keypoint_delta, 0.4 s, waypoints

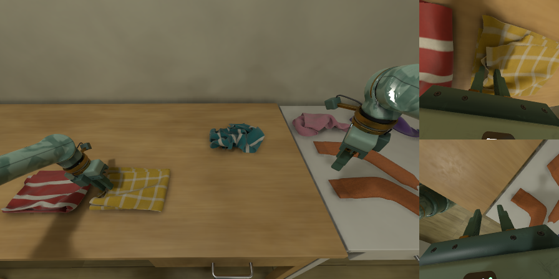R 341 377 300, 0 100 0, 65 0 76, 36. L -372 584 346, 26 97 0, 97 -26 0, 21. Base. Head 0 45. Camera 1408, 0 71 71, 100 0 0

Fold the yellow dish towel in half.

R500500500 L513501500475508500504498500 B500500500 E500500
